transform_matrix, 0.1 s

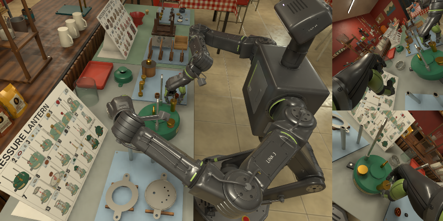R 409 -44 126, 0 1 -100, 98 17 0, 21, tips 17 22 125, 15 71 125, 7 44 73, -10 42 64, -22 40 58. L 563 191 246, 14 -34 -93, -37 85 -37, 28, tips 16 -17 107, 16 -76 108, 6 -44 74, -10 -40 66, -21 -39 59. Base. Camera 408 705 808, 3 -71 -71, -99 -9 5
right matrix: -0.173 0.985 -0.005 0.409 0.985 0.173 0.009 -0.044 0.009 -0.003 -1.000 0.126; gripper: 0.021; thumb: 0.017 0.022 0.125; index: 0.015 0.071 0.125; middle: 0.007 0.044 0.073; ring: -0.010 0.042 0.064; little: -0.022 0.040 0.058
left matrix: -0.921 -0.366 0.138 0.563 -0.391 0.854 -0.345 0.191 0.009 -0.371 -0.928 0.246; gripper: 0.028; thumb: 0.016 -0.017 0.107; index: 0.016 -0.076 0.108; middle: 0.006 -0.044 0.074; ring: -0.010 -0.040 0.066; little: -0.021 -0.039 0.059
base: 0.000 0.000 0.000

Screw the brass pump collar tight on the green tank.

right matrix: -0.173 0.985 -0.005 0.409 0.985 0.173 0.008 -0.045 0.009 -0.004 -1.000 0.126; gripper: 0.015; thumb: -0.001 0.027 0.125; index: 0.030 0.065 0.125; middle: 0.007 0.044 0.072; little: -0.021 0.040 0.057
left matrix: -0.921 -0.366 0.137 0.563 -0.391 0.854 -0.344 0.191 0.008 -0.370 -0.929 0.246; little: -0.022 -0.039 0.060
